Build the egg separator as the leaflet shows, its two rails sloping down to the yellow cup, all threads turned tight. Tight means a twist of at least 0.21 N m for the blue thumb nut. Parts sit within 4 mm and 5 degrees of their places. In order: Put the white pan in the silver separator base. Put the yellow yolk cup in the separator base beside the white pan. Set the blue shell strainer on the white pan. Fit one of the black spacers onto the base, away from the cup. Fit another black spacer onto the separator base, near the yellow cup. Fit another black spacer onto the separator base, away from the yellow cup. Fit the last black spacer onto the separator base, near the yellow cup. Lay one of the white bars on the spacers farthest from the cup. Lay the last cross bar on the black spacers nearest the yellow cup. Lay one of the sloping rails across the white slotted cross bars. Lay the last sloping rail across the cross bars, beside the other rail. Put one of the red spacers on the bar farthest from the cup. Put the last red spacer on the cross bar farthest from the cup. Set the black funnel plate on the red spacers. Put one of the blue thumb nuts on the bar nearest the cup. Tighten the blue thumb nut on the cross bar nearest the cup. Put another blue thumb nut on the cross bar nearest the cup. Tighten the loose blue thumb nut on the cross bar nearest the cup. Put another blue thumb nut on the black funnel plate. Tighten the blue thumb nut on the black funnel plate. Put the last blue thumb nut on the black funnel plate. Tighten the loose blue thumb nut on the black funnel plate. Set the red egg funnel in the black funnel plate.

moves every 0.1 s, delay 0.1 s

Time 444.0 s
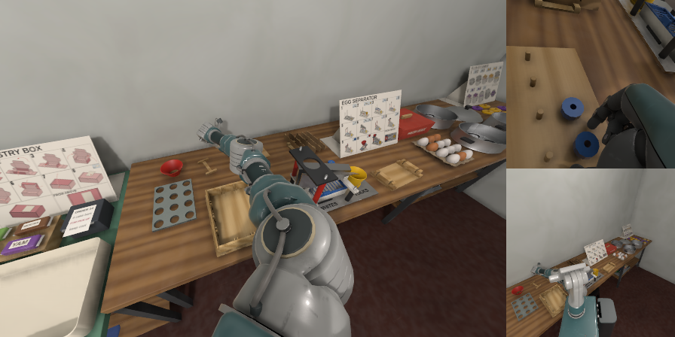C546 R475650418506597525597500478028t515517625i515577625m506543574r490540566l479539559e492583345 E435545

R501499497
R502499497
hold
R502498497
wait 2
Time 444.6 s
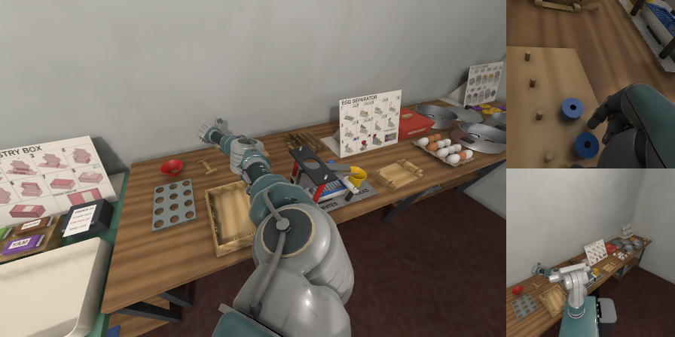C546 R476650418506597525597500478028t515517625i515577625m506543574r490540566l479539559e493583345 E435545

hold
Rt500507500i500495500
Rt500512500i500489500
Rt500513500i500488500
Rt500512500i500488500
Rt500502499i500497499
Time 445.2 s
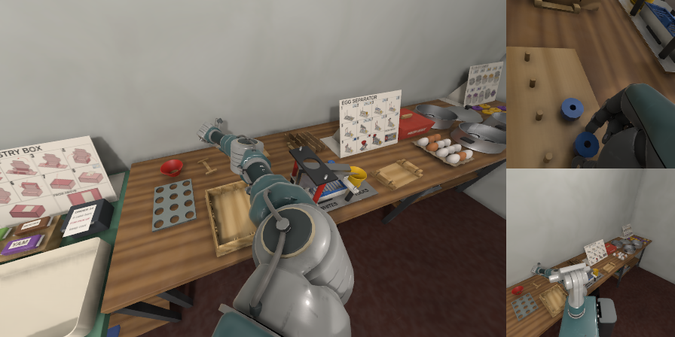C546 R476650418506597525597500478014t515527625i515568626m506543574r490540566l479539559e493583345 E435545

Rt500507497i501492497m500500498r500500498l500500499
Rt501512495i502487495m500500497r500500497l500500497
Rt501514496m500500497r500500497l501500497
Rt501515496i502487497m500500497r500500497
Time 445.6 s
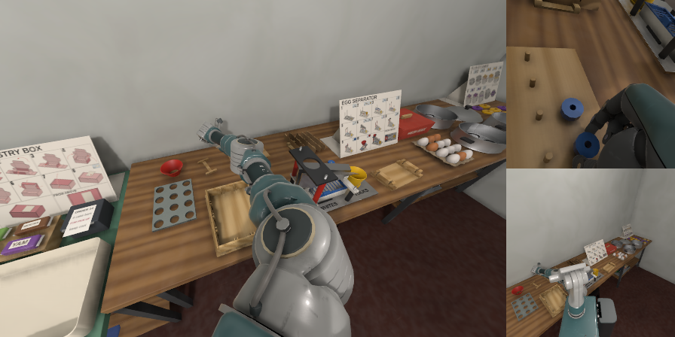C546 R476650418506597525597500478012t515527624i515566625m506543572r490540564l479539558e493583345 E435545

Rm500500497r500500497l501501498
Rm500500497r500500497l500500498
Rm500500497r500500497l500500498
Rt501513497m500500497r500501497l500500498
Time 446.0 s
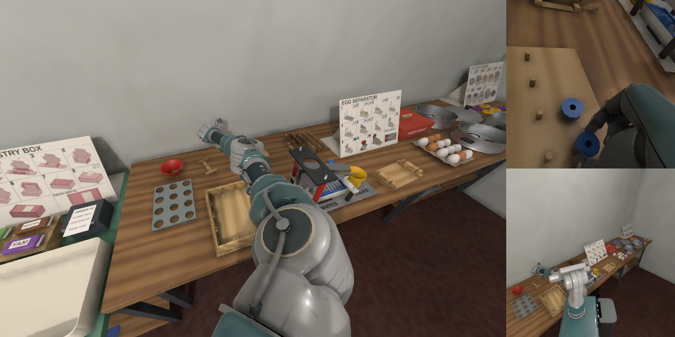C546 R476650418506597525597500478012t515528624i516567625m506543568r490540561l479540555e493583345 E435545

R501497497
R501488497m500500497r500501498l500501498
R501477497
R498464499501496501500
